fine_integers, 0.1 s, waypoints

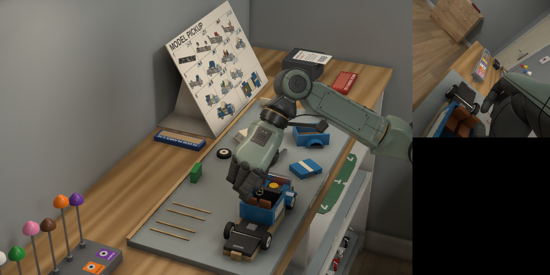R 443 349 102, 20 10 -98, -9 99 8, 11, tips 22 34 129, 24 75 131, 8 52 88, -13 49 78. Camera -189 1365 937, 51 -70 -50, -81 -59 -2
44332,34925,10230,-1166,29347,1376,1098,2237,3353,12853,2358,7492,13081,826,5230,8802,-1323,4886,7792

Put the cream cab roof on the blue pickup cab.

44266,34939,13888,-1064,29372,1348,611,2232,3802,12880,2361,7550,13037,826,5240,8943,-1327,4810,7971
